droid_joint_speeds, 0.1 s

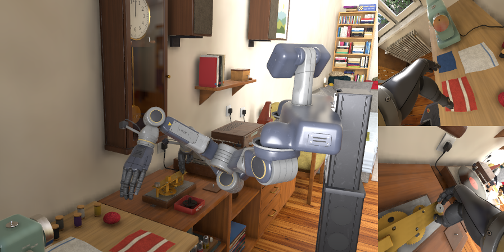R joints -18 48 42 77 -55 -83 35, 577 -361 98, 0 0 -100, 42 -91 0, 34, tips 15 22 124, 24 71 125, 6 71 126, -10 40 66, -21 39 60. L joints -46 77 56 81 -95 -100 59, 533 210 248, 12 -11 -99, 3 -99 11, 96, tips 15 12 123, 21 -106 124, 4 -106 125, -13 -107 122, -28 -104 102. Torso joints 517. Base. Camera -1 1128 709, 34 -91 -24, -94 -35 2

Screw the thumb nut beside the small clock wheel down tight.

[0.13, -0.40, 0.13, 0.81, 1.53, 0.37, -2.37, 0.64, 0.000, 0.000, 0.000, 0.000, 0.000, 0.000, 0.000, 0.000, 0.000, 0.000, 0.000, 0.000, 0.000, 0.000, 0.000, -0.01, 0.00, -0.01, 0.01, -0.01, -0.01, 0.00, 0.00, 0.000, 0.000, 0.000, 0.000, 0.000, 0.000, 0.000, 0.000, 0.000, 0.000, 0.000, 0.000, 0.000, 0.000, 0.000, 0.000, 0.000, 0.000, 0.00]
